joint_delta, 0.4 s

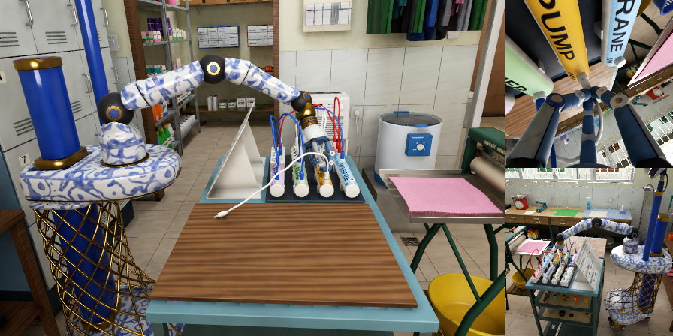R joints -18 65 -7 55 -38 58 79, 732 17 913, 29 -56 -78, 62 -51 60, 0, tips 0 -5 145, 7 5 149, -9 4 148. Torso joints 564. Base. Camera 592 -1059 1345, -9 92 -37, 100 8 -4

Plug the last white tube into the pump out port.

R499502499499501499500500t500503498i488491492m513494493 B500500500
